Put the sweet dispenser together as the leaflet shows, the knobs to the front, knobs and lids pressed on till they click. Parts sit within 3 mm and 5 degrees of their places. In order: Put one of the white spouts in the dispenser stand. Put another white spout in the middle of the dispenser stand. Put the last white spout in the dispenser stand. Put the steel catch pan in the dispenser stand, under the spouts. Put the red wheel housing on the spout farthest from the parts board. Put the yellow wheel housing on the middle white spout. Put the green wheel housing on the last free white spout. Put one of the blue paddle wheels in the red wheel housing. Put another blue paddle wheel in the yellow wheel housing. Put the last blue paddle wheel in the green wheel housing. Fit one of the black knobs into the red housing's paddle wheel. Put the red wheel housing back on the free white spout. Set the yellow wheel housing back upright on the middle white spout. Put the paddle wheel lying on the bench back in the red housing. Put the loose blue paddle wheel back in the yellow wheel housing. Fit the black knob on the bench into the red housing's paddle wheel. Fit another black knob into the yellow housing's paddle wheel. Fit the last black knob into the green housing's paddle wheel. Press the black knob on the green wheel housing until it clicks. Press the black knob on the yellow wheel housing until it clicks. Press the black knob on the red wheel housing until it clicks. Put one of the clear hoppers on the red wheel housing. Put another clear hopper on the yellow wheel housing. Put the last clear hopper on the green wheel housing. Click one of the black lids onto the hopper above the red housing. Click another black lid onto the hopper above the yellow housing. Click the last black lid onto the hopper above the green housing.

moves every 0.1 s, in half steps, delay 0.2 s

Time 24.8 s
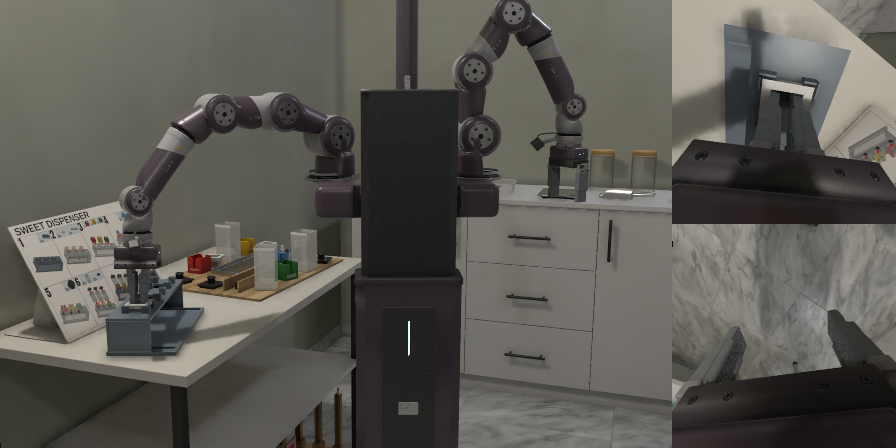C511 R647580731500600500463500593094e608466733 L389630663500600492400500502013e431524695

hold
L503500503
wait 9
L501498501500500500493
L501494501
L500478503
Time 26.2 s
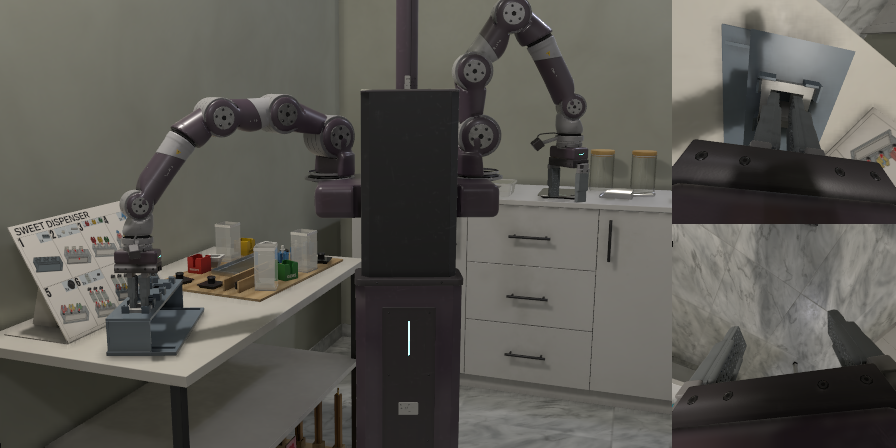C511 R647580731500600500463500593094e608466733 L389631663500600492400500502012e431524695

L501460504
L502444517
L504438534
L506440562501500501500
L508448588
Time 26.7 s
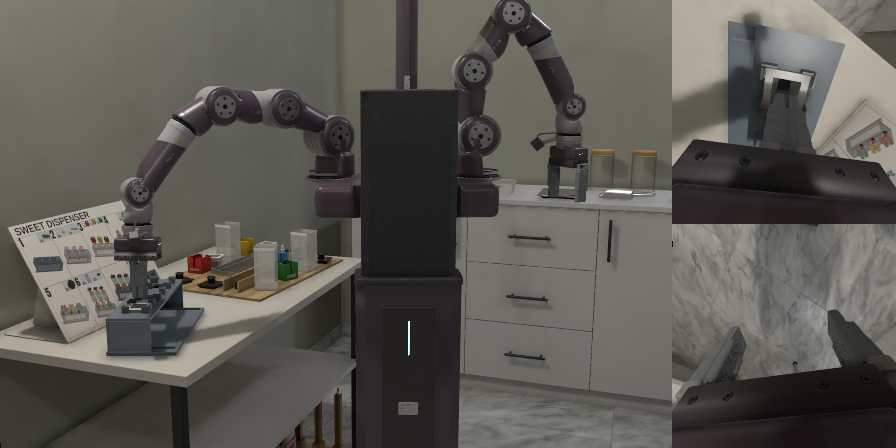C511 R647580731500600500463500593094e608466733 L389620667499600492400500502002e432515698

L510458605504502502500
L510468611504504502500
L509476612504504502500
L509482612506502503500
L509486615506502503500
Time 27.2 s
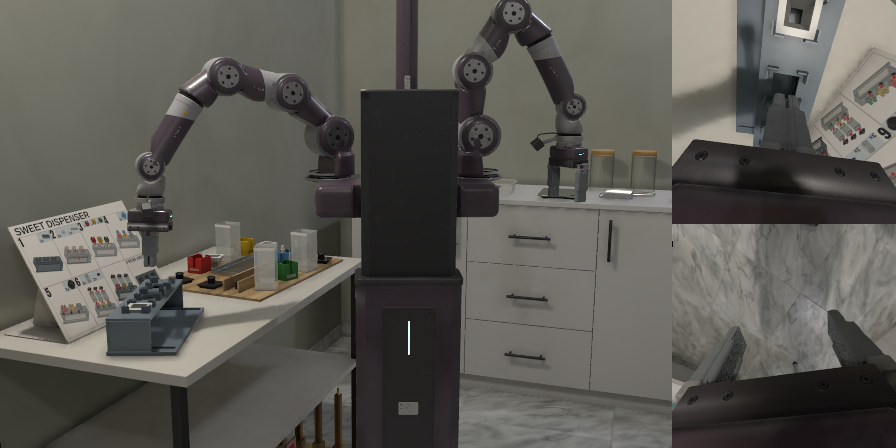C511 R647580731500600500463500593094e608466733 L391611692497600493400497504002e434499713

L511488615507504502500
L510490616507504502500
L509494615507504502500
L510496616508504500500
L510498616508504500500
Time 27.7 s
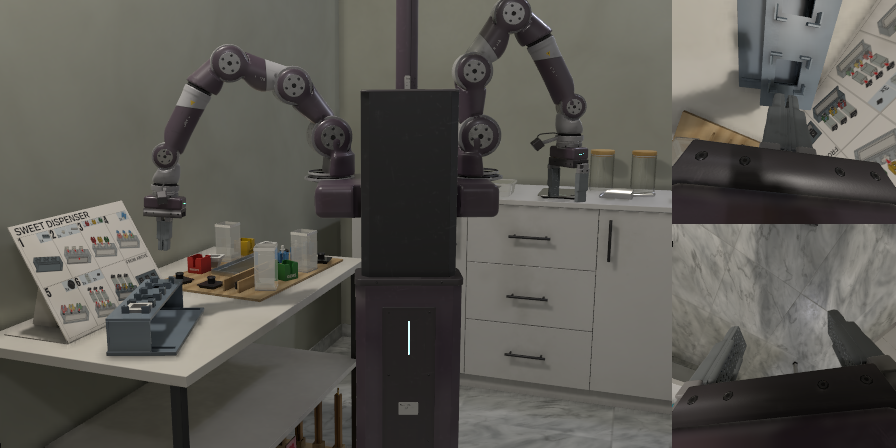C511 R647580731500600500463500593094e608466733 L393608721494600498400494507002e435493728

L510498616510504502500
L510500616510504502500
L511502615508504500500
L510504616509504497500
L510506616510504499500
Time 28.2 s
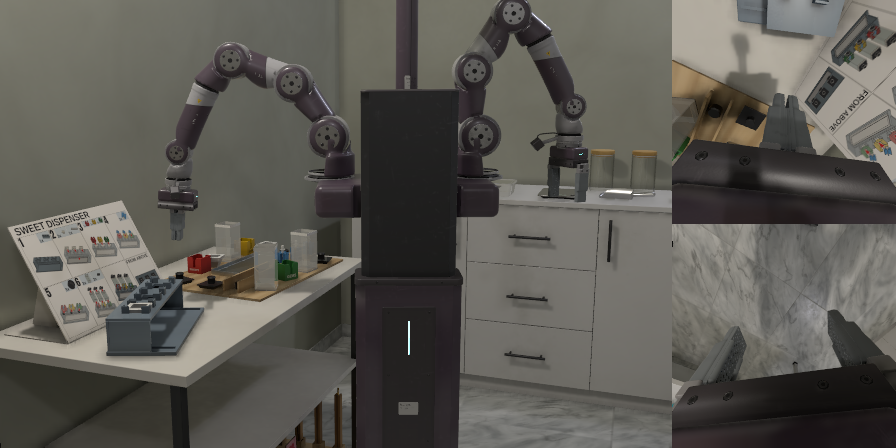C511 R647580731500600500463500593094e608466733 L395608751493600504401493510002e436492744

L511508615510504499500
L510508614509504497500
L510508616509506497500
L510510614509506497500
L511514612510504496500
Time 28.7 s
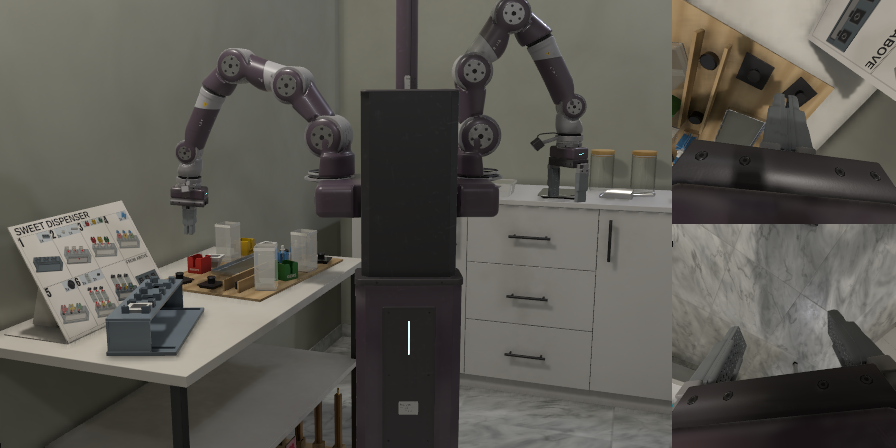C511 R647580731500600500463500593094e608466733 L397610780495599510401494514002e437496760

L511516612509504495500
L511518615507504496500
L510520614507504496500
L510524611507504496500
L510530608506504497500
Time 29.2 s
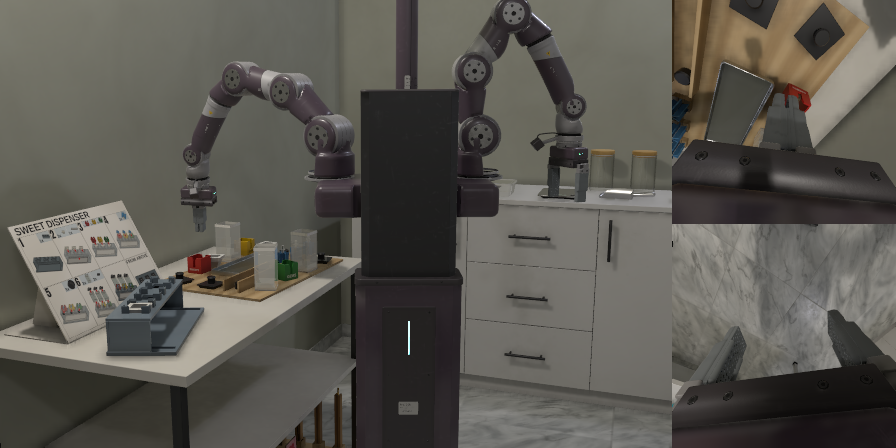C511 R647580731500600500463500593094e608466733 L400615810500599515401497517002e438505775

L510536605506502497500
L511546599506502497500
L510552587506502497500
L508552561
L504544534
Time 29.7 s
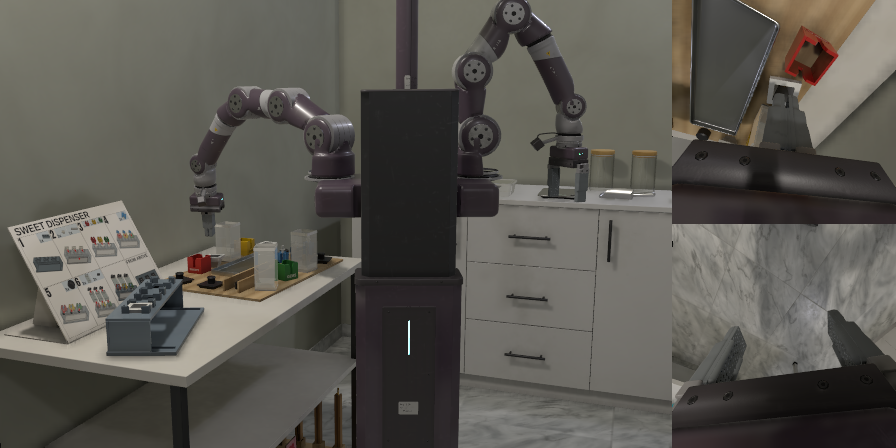C511 R647580731500600500463500593094e608466733 L402626835503598518402500519002e439524789

L502526514503500500500
hold
hold
hold
hold
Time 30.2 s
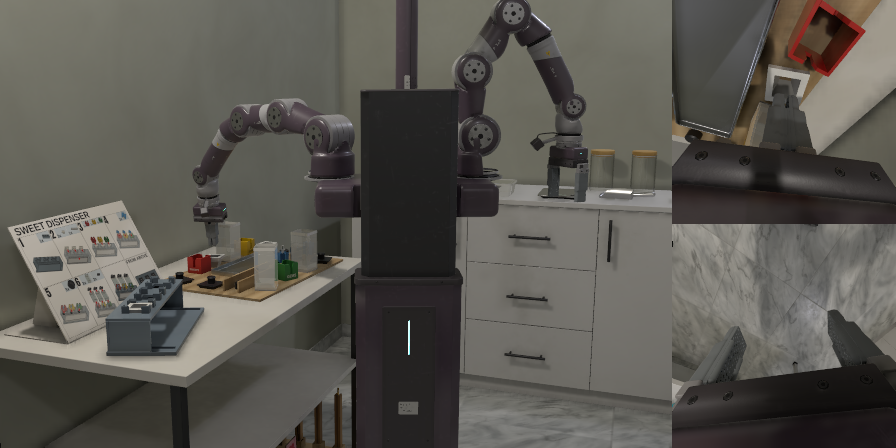C511 R647580731500600500463500593094e608466733 L403632840504598519402500520002e439531791

hold
L500500497
L502500496
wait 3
L499512501
L497526506
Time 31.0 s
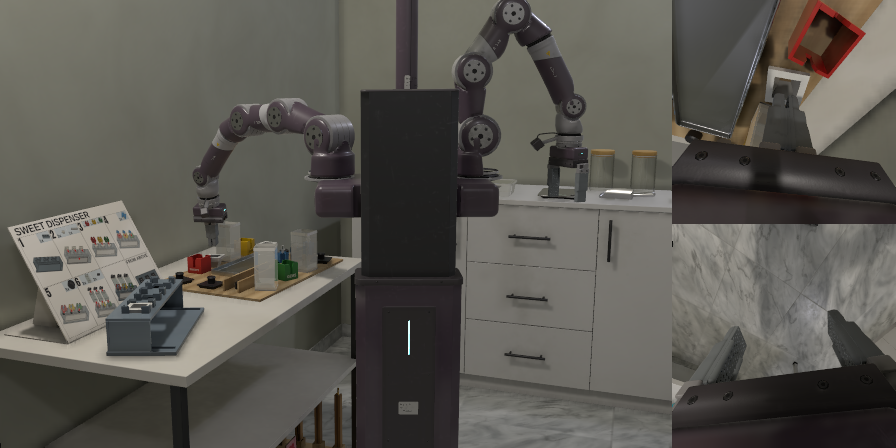C511 R647580731500600500463500593094e608466733 L403632839504598519402500520002e439531791

L498532504500498500500
L500528503
L500520500
L501514499
hold
